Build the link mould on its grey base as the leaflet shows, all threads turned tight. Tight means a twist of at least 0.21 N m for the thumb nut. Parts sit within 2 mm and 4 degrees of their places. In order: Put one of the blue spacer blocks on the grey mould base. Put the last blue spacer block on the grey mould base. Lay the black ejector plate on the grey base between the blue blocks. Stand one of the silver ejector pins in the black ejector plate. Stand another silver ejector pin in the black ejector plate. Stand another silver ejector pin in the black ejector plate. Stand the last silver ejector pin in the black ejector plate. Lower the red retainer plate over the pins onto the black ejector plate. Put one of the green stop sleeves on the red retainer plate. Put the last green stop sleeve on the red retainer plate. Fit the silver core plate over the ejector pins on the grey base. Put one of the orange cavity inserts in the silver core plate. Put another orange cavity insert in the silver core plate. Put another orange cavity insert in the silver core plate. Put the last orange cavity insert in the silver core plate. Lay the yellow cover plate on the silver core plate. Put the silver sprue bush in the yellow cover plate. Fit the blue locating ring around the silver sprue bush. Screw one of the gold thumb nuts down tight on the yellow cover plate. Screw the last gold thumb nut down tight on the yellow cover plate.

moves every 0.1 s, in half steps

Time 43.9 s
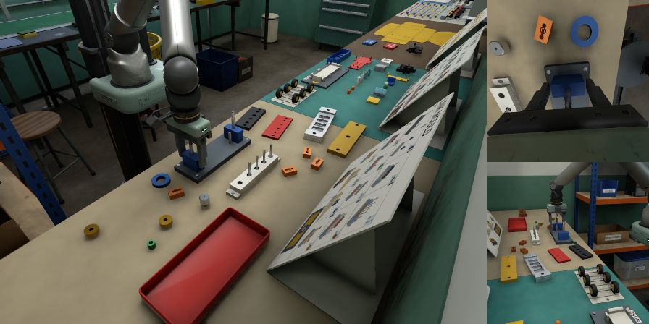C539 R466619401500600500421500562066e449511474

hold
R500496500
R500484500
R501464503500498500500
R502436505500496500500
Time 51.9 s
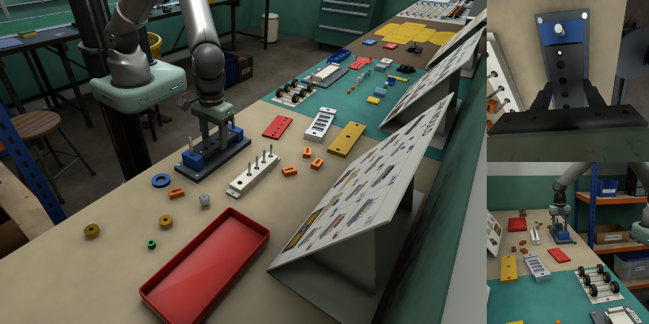C539 R479617418500600500421500562056e452506486

R499506502
R499506502
R500506500
R500506500
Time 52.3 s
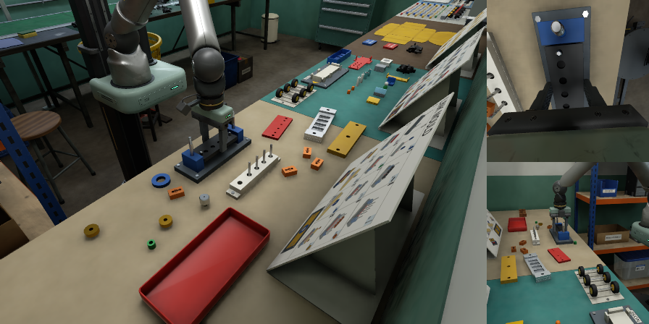C539 R479620418500600500421500562056e453507485

R500506500
R499506502
R500508500
R500506500
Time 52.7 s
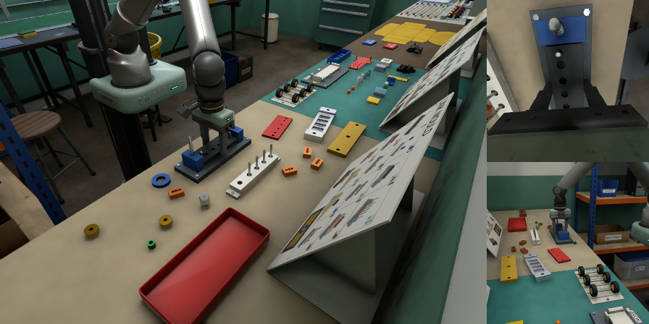C539 R479622418500600500421500562056e453508485

R500506500
R500506500
hold
hold
R500496500
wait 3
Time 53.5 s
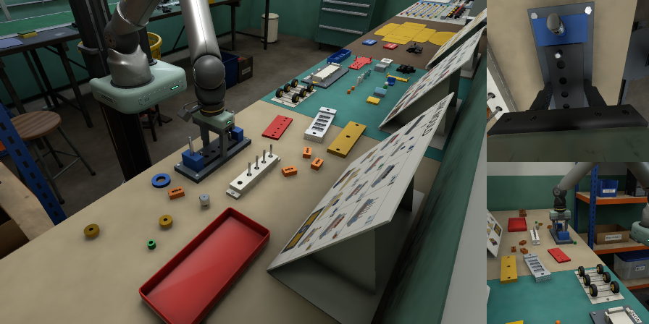C539 R479624418500600500421500562056e454509484

R500500500500500500510
hold
hold
hold
R500498500
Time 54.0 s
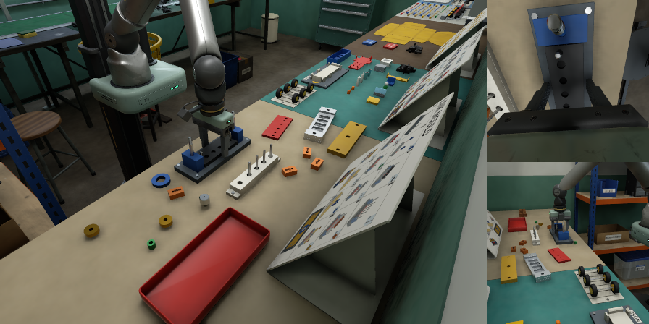C539 R479624418500600500421500562066e454509484

R500488500
R506476496
R525464484
R547460466
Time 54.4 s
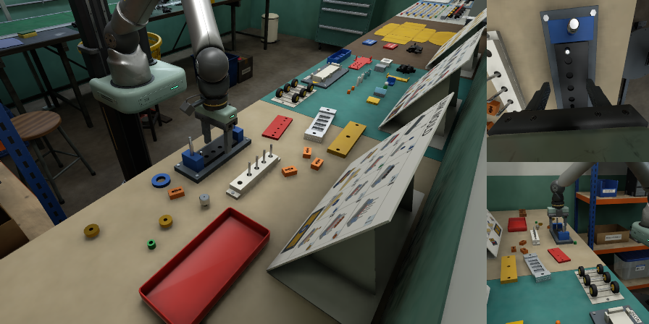C539 R483618415500600500421500562066e454508485

R561462454
R571464447
R574466444
R574468444500500500460
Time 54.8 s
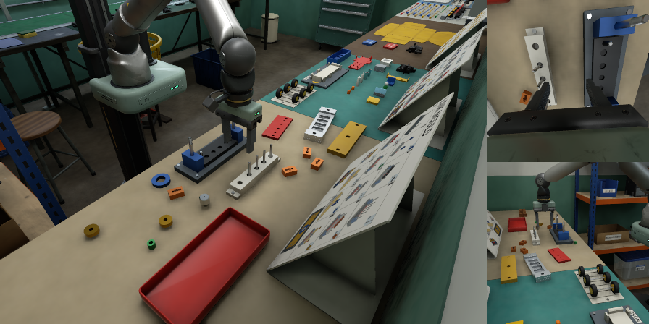C539 R499610404500600500421500562066e458517479

R567474450500500500460
R554484458498500499460
R532502476499500497488
R514514492
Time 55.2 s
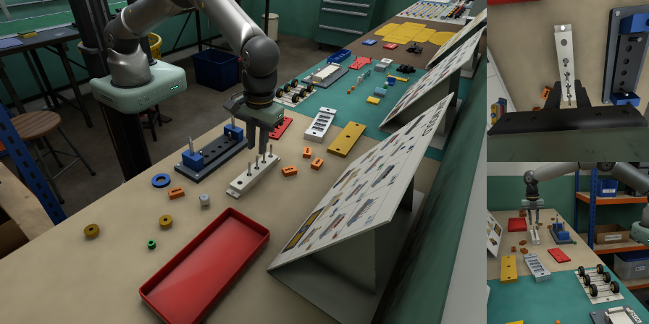C539 R508608397500600500421500562024e461528471

R503512499
hold
hold
hold
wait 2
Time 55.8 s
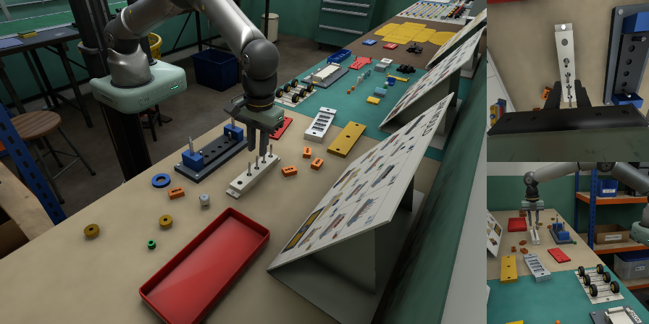C539 R509609397500600500421500562024e461529471

R500512500
R500526500
R500536500
R500536500
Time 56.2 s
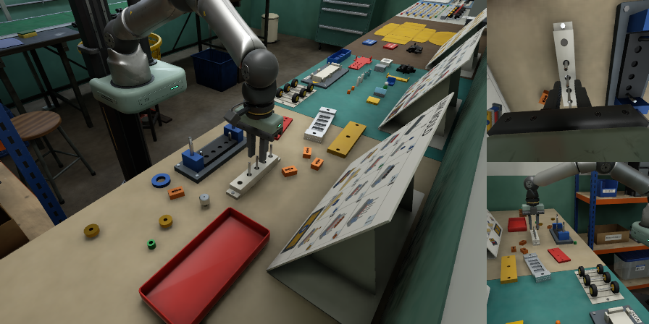C539 R509615397500600500421500562024e462530470

R500524500
R500510500
hold
hold
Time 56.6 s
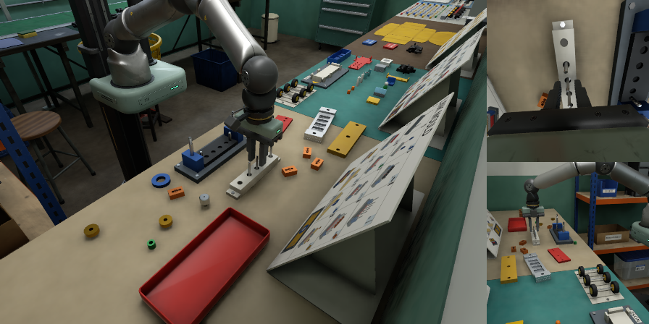C539 R509617397500600500421500562024e463532470

R498500499500500500476
hold
hold
hold
R500494500
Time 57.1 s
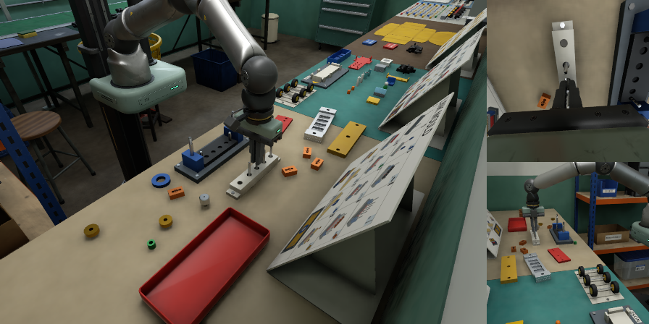C539 R508617396500600500421500562004e463532470

R500482500
R499460502
R496436505
R478436520
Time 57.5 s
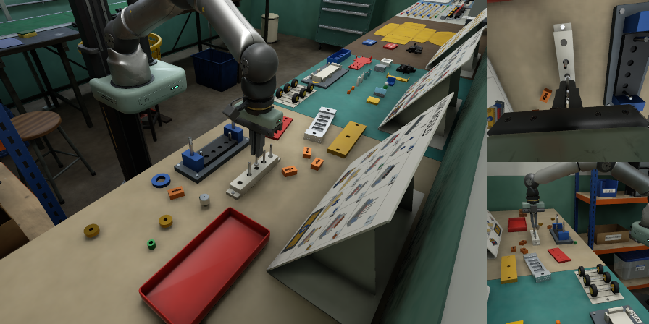C539 R508609397500600500421501562004e461528471

R453456542
R436484560e478422560
R428508568e478432560
R429524566
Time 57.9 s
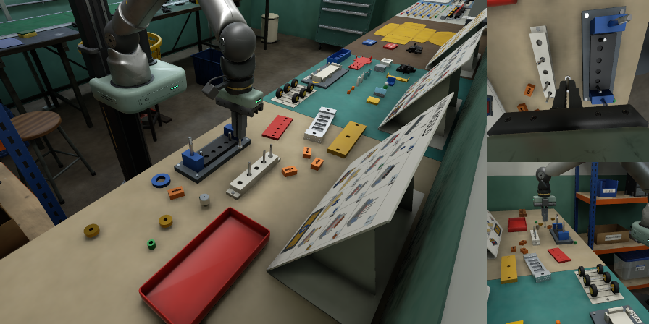C539 R495604408501600500421501562004e456512483

R432526558
R447522547
R467516533
R483508517
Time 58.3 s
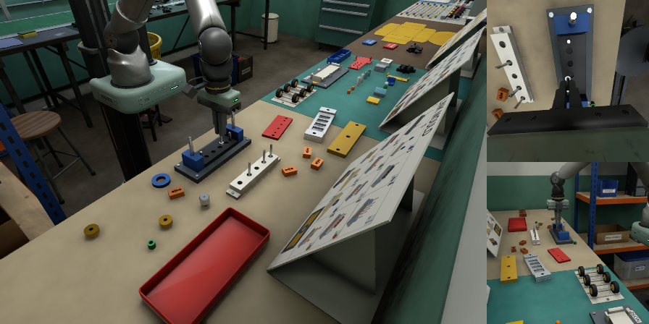C539 R484609419501600500421501562004e451504489

hold
hold
hold
R500500500
R500502500
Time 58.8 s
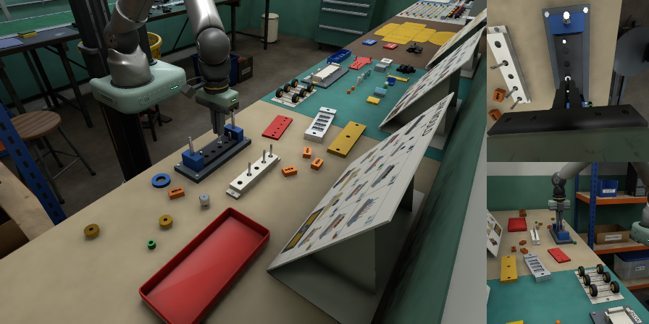C539 R483609419500600500421500562004e451503490

R500508500
R500512500
R500512500
R500510500
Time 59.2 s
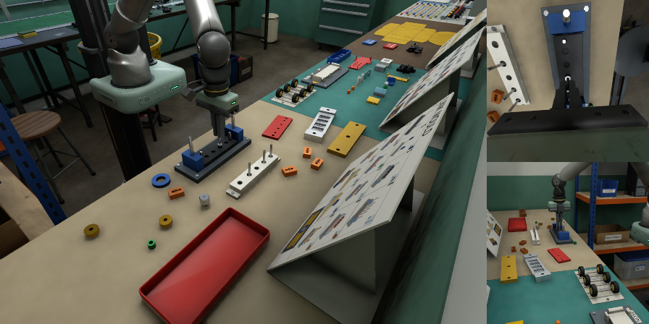C539 R483611419500600500421500562004e451504489

R500510500
R500510500
R500510500
R500510500
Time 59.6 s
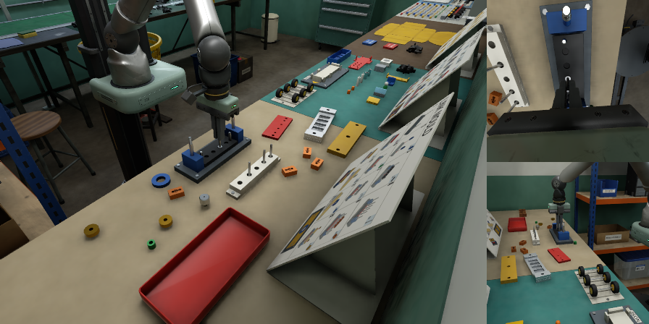C539 R483614419500600500421500562004e452505488

hold
hold
R500502500499500502512
hold
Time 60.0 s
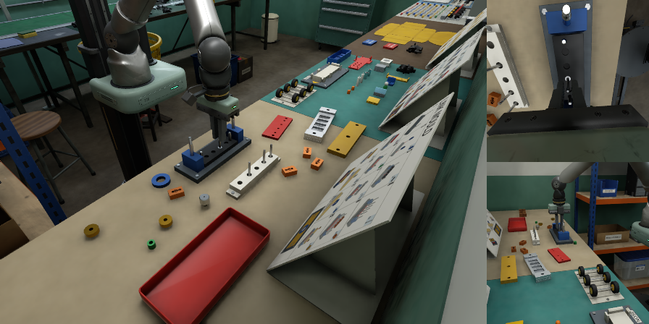C539 R483614419500600500421500562016e452505488

R500502500500500500500
hold
R500498500
R500486500
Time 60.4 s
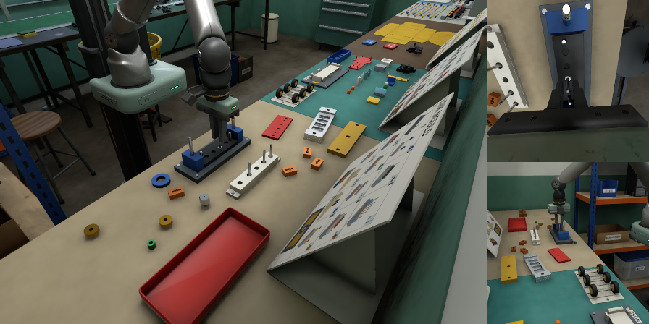C539 R483614419500600500421500562016e452505488

R503470499
R508450495
R521440489
R550456474
